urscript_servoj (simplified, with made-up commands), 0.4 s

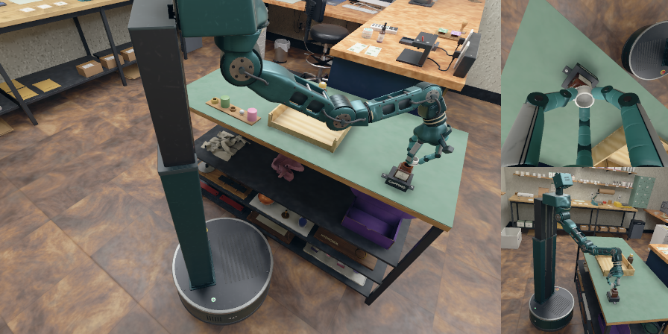R joints 10 56 55 -20 -77 -150, 684 -142 149, -1 1 -100, -75 66 1, 25, tips 0 -21 152, 18 11 152, -18 10 152. Torso joints 664. Base. Camera -71 -670 764, 20 69 -70, 97 -24 4
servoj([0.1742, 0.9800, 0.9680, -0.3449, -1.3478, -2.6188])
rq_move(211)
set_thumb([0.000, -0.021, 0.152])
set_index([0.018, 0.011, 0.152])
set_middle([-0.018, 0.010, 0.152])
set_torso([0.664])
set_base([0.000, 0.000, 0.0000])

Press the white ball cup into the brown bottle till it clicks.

servoj([0.1821, 0.9677, 0.9965, -0.3350, -1.3546, -2.6275])
rq_move(237)
set_thumb([0.000, 0.000, 0.141])
set_index([-0.008, -0.006, 0.135])
set_middle([0.009, -0.004, 0.135])
set_base([0.025, 0.001, 0.0581])
